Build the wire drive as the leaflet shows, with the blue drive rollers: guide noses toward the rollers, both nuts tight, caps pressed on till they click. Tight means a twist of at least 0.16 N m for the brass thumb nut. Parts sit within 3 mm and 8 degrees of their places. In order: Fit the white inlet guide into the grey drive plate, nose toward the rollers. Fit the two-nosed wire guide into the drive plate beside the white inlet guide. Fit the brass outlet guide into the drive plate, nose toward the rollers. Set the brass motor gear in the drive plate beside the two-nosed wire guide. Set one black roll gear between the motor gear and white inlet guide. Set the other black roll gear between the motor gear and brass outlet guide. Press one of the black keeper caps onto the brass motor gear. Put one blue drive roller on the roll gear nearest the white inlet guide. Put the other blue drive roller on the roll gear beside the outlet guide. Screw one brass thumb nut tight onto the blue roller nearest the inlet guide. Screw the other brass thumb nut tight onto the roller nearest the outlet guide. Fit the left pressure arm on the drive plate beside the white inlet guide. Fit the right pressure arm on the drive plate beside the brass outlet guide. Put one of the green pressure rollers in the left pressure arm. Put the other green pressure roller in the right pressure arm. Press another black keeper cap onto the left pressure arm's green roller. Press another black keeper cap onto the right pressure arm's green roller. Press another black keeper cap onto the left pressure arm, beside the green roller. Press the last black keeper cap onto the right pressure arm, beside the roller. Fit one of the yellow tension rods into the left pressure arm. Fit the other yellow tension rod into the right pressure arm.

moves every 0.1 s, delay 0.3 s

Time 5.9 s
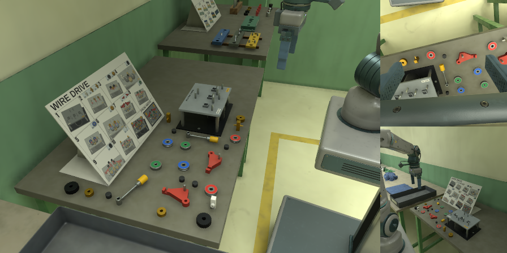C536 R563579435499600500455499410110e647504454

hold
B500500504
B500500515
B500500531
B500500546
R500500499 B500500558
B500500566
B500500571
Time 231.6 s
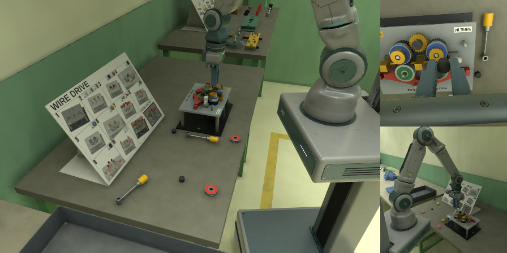C536 R520626496500600500472500404017e565501462

R497513511
hold
hold
hold
hold
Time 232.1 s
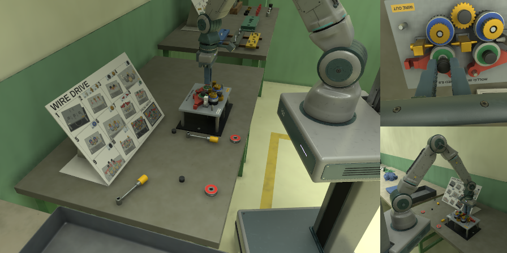C536 R515636515500600500470499404017e556510475

R501502500
R501504500
R500505500
R499505500
R500505500
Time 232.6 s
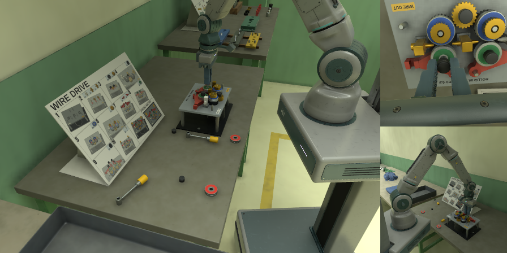C536 R516636515499600500470500404017e556510475

R500504500
R500504500
R500504500
R500504500
R500504500
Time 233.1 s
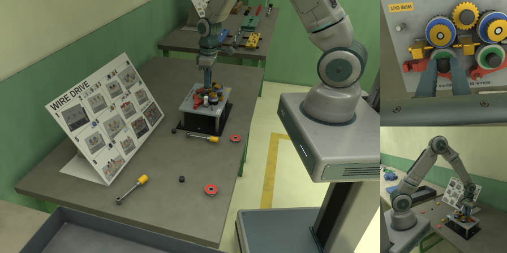C536 R515639515499600500470500404017e554512476

R500505500
R500507500
hold
R500500500
hold
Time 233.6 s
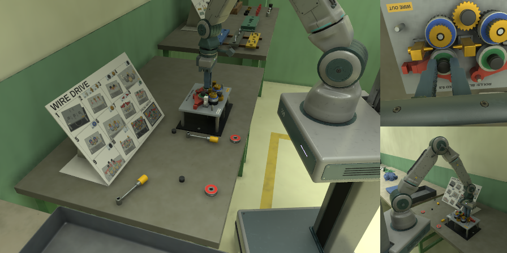C536 R515640515499600500470500405017e553513477

hold
hold
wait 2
R500500499500501500515
R500500499500501500505
hold
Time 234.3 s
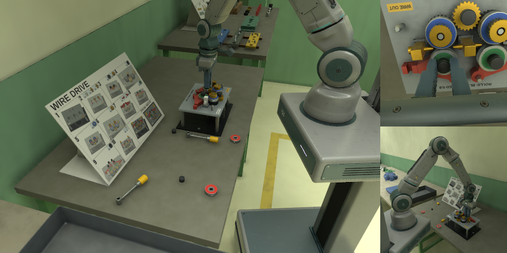C536 R515640515500600500470500404017e554513477

hold
hold
hold
R500488498
R498476493500499500500
R493475475
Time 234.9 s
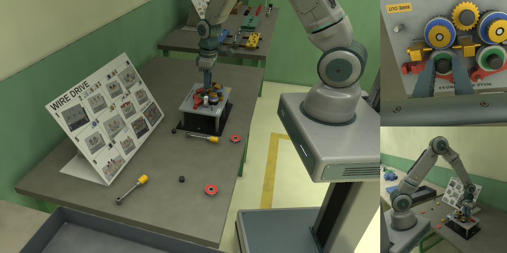C536 R515640515500600500470500405022e553513476

R487482455500499500500
R484491445
R485497443500498500500
R486502443
R486504443500498499500
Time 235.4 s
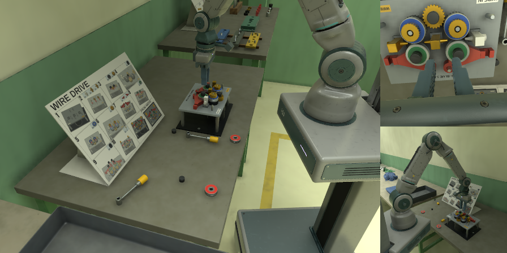C536 R511630501499600500471500404022e557507467

R486506442500498499500
R487508442500498500500
R487509443499498500500
R487510444499498500500
R487513444500498500500
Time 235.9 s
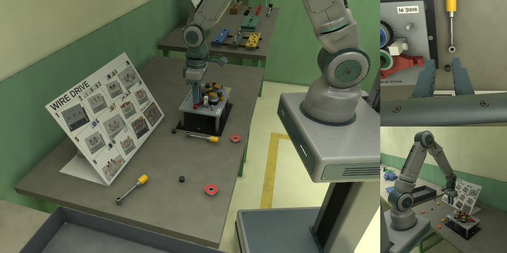C536 R503632470500600501474501403022e555505452

R488515444500498500500
R488517444
R489520446500498500500
R490524448
R491528452499498501500
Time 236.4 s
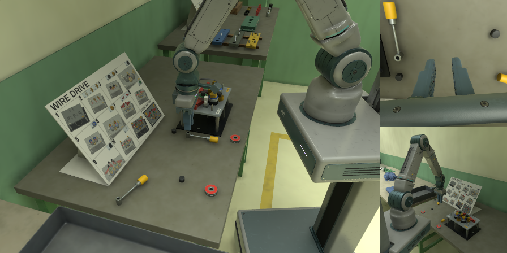C536 R496639439500600500478500403022e548509437

R494529466
R497526481
R498515493500500500500
hold
R500499500
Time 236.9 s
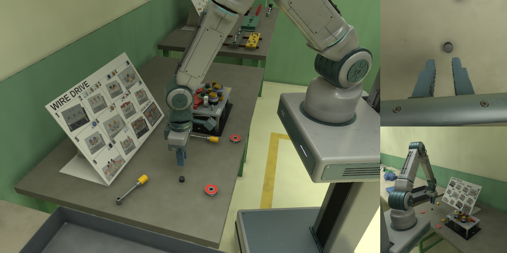C536 R491653415500600500480500402022e539520422

hold
R500502500500500500510
R500510500
R500520501
R499526501
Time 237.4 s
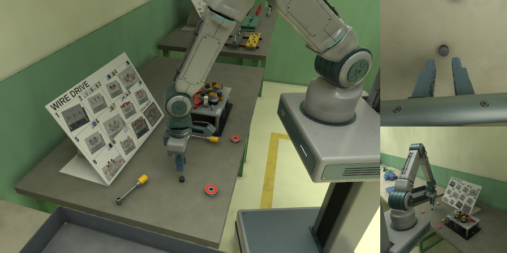C536 R491656414500600500480500402022e537523421

R500526500
R501520499
R500514500
R500507500
R500502500
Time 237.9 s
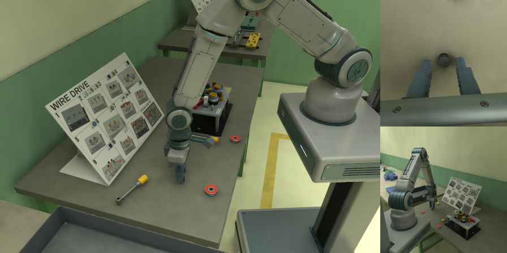C536 R491667414500600500480500402032e531530420

hold
hold
R500500501499500500468
hold
hold
hold
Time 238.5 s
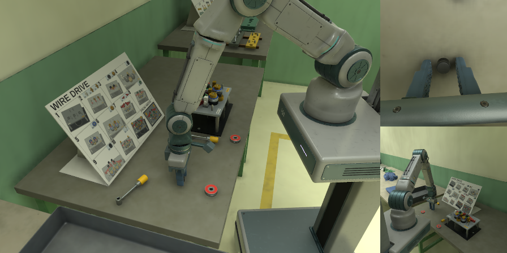C536 R491670414500600500480500402032e529533419

hold
R500500500
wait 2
R500486501
R500472506
R503463519501501500500
R504461533501502500500
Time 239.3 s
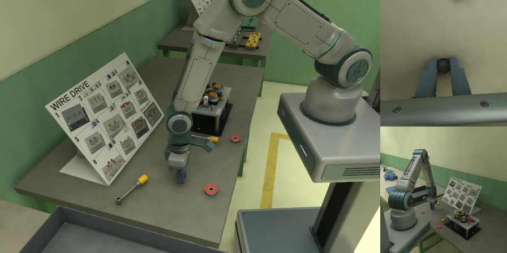C536 R491669414500600499480499402017e529533420

R505463543500502500500
R506468549500502500500
R507472552
R506475553500502500500
R507478554
